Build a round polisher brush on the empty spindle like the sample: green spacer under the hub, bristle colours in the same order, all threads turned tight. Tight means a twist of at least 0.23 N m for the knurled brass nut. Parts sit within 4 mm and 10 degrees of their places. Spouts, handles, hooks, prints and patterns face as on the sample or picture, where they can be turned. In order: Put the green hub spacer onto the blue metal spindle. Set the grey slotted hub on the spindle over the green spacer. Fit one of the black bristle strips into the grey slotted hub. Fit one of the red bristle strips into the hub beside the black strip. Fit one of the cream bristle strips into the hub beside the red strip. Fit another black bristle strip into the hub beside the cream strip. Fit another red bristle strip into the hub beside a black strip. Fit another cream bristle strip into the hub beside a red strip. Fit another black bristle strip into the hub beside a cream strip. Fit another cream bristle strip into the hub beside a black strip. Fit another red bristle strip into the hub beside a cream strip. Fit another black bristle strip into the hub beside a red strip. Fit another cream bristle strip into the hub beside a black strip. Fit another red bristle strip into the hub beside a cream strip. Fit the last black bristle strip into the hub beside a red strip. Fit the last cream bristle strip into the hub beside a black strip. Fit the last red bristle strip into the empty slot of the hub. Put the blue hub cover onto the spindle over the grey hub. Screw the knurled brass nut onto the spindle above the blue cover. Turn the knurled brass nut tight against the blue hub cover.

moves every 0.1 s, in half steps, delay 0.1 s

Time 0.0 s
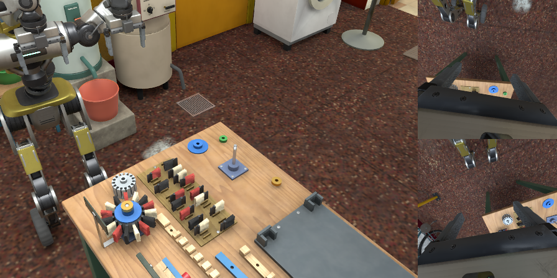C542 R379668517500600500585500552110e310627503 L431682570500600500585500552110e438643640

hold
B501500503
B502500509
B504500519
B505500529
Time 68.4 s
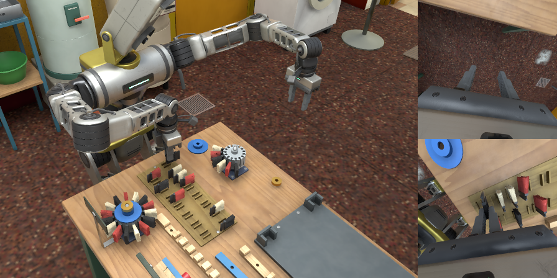C542 R474734493500600500541500409008e434658438 L580709531500600499438500579049e547669594

R598448534500588500500e556462563
R604460536501594498500
R606472537501596498500
R606480537498596499500
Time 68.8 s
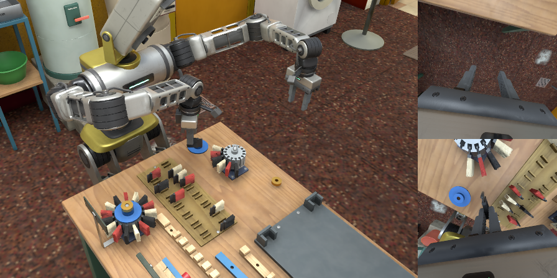C542 R494723500499600500477500403008e447652452 L580709531500600499438500579049e547669594

R597490533498586499500
R581502527499572497500
R553516515499548497500
R525522505501524498500
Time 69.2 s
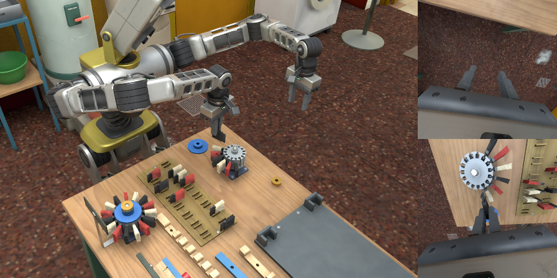C542 R513722507500600500427500432008e457654466 L580709531500600499438500579049e547669594

R507516500
hold
hold
hold
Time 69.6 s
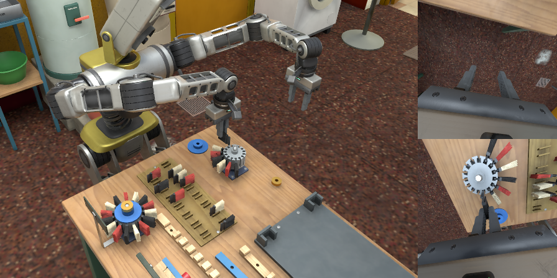C542 R515724508500600500423500436008e457655466 L580709531500600499438500579049e547669594

hold
R500508500500502500500
R500516500
R500522500499502502500
R498526499
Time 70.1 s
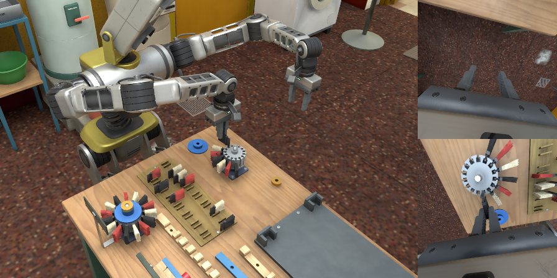C542 R515727508500600500422500437008e458656466 L580709531500600499438500579049e547669594

R500532500500502500500
R500538500
R500534500
R500522500
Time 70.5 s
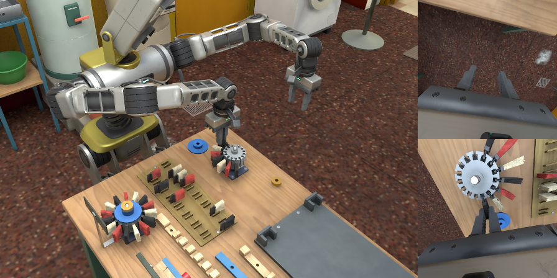C542 R515734507500600500422500438008e459659466 L580709531500600499438500579049e547669594

R502510501
hold
R500500500
hold
R500500500500500500510
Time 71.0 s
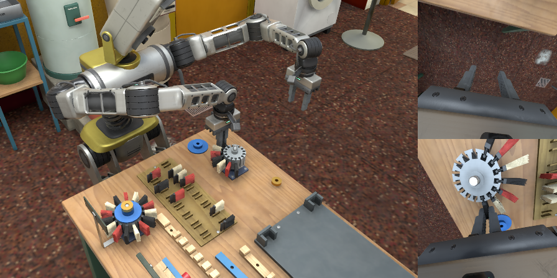C542 R515736508500600500422500438008e459660466 L580709531500600499438500579049e547669594

R500500500500500500507
R500498500 L498498499500500500468
R500486500 L493492493
R498468496 L485486480
